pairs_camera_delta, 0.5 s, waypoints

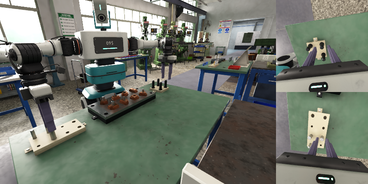R -329 126 482, 2 93 36, 73 23 -64, 30. L 221 -115 1013, 2 93 36, 73 23 -64, 48. Base. Camera 1184, -2 -93 -36

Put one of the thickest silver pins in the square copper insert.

R: position x=+1 y=+25 z=+9 | L: position x=+0 y=+0 z=+0
